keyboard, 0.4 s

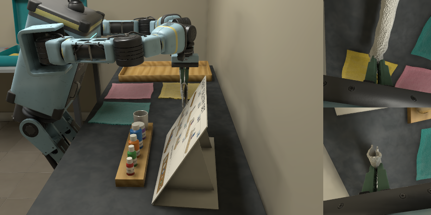R 87 435 1261, -1 100 0, -100 -1 2, 4. L 89 434 1451, 2 100 -1, -100 2 2, 4. Base. Camera 624, -1 40 92, 100 2 0

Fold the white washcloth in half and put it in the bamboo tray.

R> a31 r7 w3 x1 L> a31 r7 w4 x2
